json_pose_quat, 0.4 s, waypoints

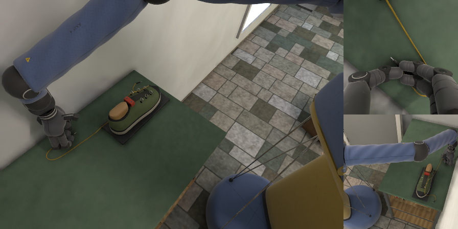R 974 -149 4, 0 1 -100, -14 99 1, 0, tips 0 -7 158, 15 6 160, -15 10 159. Base. Camera 585 218 792, -2 -54 -84, -100 -4 5
{"arm": {"position": [0.974, -0.149, 0.004], "rotation": [0.001, 0.069, -0.998, -0.003], "gripper": 0.000, "thumb": [0.000, -0.007, 0.158], "index": [0.015, 0.006, 0.160], "middle": [-0.015, 0.010, 0.159]}, "base": [0.000, 0.000, 0.000]}

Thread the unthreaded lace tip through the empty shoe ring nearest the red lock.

{"arm": {"position": [0.973, -0.149, 0.018], "thumb": [0.000, -0.005, 0.157], "index": [0.015, 0.003, 0.158]}}
